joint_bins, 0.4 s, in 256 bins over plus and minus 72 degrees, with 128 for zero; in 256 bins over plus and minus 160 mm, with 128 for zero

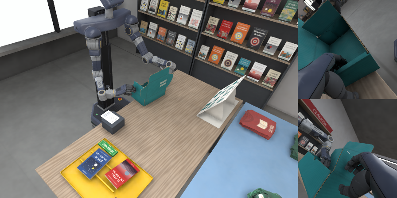R joints 51 2 -19 86 99 -85 -93, 457 -170 88, 53 69 -49, 30 39 87, 41, tips 15 19 124, 20 73 125, 4 75 126, -13 75 122, -28 77 109. L joints 7 44 -19 58 50 -95 -81, 536 76 17, 0 -1 -100, 8 100 -1, 73, tips 15 -3 124, 21 -91 126, 4 -91 125, -12 -91 121, -27 -93 108. Torso joints 563. Base. Camera 1273 -1070 1088, -44 61 -66, 77 63 7

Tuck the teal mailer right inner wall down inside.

129 148 110 126 114 126 144 112 128 128 128 129 129 128 128 128 128 128 128 128 128 128 128 128 128 128 128 128 128 128 203 128 128 128 128 128 128 128 128 128 128 128 128 128 128 128 128 128 128 128
